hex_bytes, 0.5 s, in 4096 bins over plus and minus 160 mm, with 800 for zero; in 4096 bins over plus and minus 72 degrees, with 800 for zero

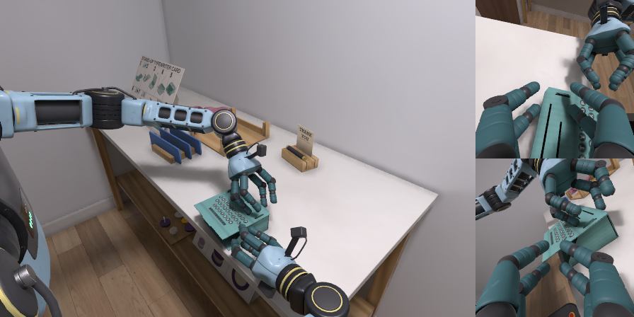R 8 456 421, -55 13 82, 69 62 37, 13, tips 19 -15 131, 19 15 131, -19 14 131, -19 -15 131. L 48 447 521, 39 70 -60, -71 -18 -68, 41, tips 19 29 131, 19 -28 131, -19 -29 131, -19 28 130. Base. Camera 528, -1 52 86, 100 2 0

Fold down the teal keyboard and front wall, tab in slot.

7F27FF81280580183AE02800800800800800800800800800800800800800800800800800800A1D80080080080080080080080080080081080C800800800
